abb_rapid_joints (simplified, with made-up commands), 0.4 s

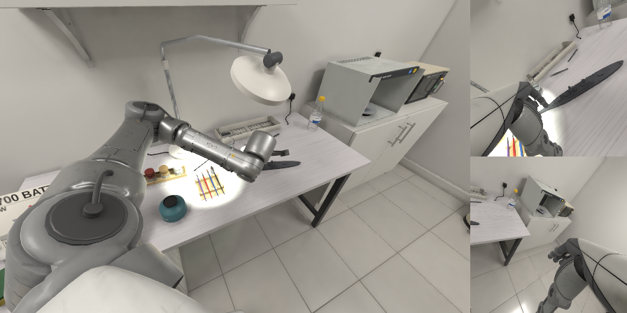R joints 54 68 -25 127 66 -98 58, 603 -302 356, 0 0 -100, 100 0 0, 104, tips 9 -10 133, 25 112 135, 7 113 135, -11 113 131. L joints 61 63 -78 129 41 -100 126, 578 279 113, 0 0 -100, -70 -72 0, 54, tips 11 -3 134, 16 -99 136, 7 -47 80, -11 -43 71. Torso joints 672. Base. Head 34 41. Camera 125 47 629, 62 43 -66, 57 -82 0
T_ROB_R: MoveAbsJ [53.8,67.7,-24.8,126.9,65.6,-98.2,58.2], v10, fine, tool0;
T_ROB_R: g_MoveTo 103.7;
T_ROB_R: Set_thumb [8.8,-10.0,133.1];
T_ROB_R: Set_index [24.9,112.2,134.9];
T_ROB_R: Set_middle [6.5,112.7,135.3];
T_ROB_R: Set_ring [-11.4,113.1,131.3];
T_ROB_L: MoveAbsJ [60.6,63.4,-78.2,128.9,41.2,-99.9,126.2], v10, fine, tool0;
T_ROB_L: g_MoveTo 53.7;
T_ROB_L: Set_thumb [10.8,-3.1,134.1];
T_ROB_L: Set_index [16.2,-99.0,135.7];
T_ROB_L: Set_middle [6.9,-47.0,79.9];
T_ROB_L: Set_ring [-10.7,-43.5,71.5];
Set_torso [672.4];
Set_base [0.0,0.0,0.0];
Set_head [34.5,41.2];

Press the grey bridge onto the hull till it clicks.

T_ROB_R: MoveAbsJ [53.7,67.7,-24.9,127.0,65.5,-98.1,58.2], v10, fine, tool0;
T_ROB_L: MoveAbsJ [61.0,62.6,-79.5,123.7,40.4,-96.0,123.9], v80, fine, tool0;
T_ROB_L: g_MoveTo 44.7;
T_ROB_L: Set_thumb [12.3,-10.7,130.6];
T_ROB_L: Set_index [16.2,-92.3,132.8];
T_ROB_L: Set_middle [6.9,-47.4,79.8];
T_ROB_L: Set_ring [-10.7,-43.3,71.8];
